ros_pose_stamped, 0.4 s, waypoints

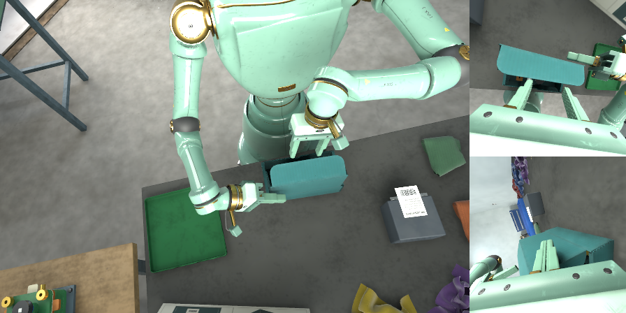R 522 -113 132, 9 90 -43, -4 -43 -90, 0. L 442 -27 229, 19 -21 -96, -6 -98 20, 59. Base. Camera 737 -169 941, -42 -5 -91, 18 97 -14
right_pose: {position: {x: 0.5224, y: -0.1134, z: 0.1325}, orientation: {x: -0.844, y: 0.041, z: -0.030, w: 0.534}}
right_gripper: {position: 0.0000}
left_pose: {position: {x: 0.4417, y: -0.0272, z: 0.2289}, orientation: {x: 0.990, y: -0.022, z: 0.098, w: 0.104}}
left_gripper: {position: 0.0595}
base: {forward: 0.0000, left: 0.0000, turn_left: 0.000}

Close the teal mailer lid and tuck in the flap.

right_pose: {position: {x: 0.5218, y: -0.1128, z: 0.1320}, orientation: {x: -0.844, y: 0.041, z: -0.031, w: 0.534}}
right_gripper: {position: 0.0049}
left_pose: {position: {x: 0.4816, y: -0.0439, z: 0.2217}, orientation: {x: 0.994, y: -0.034, z: 0.102, w: 0.001}}
base: {forward: -0.0001, left: 0.0000, turn_left: 0.000}
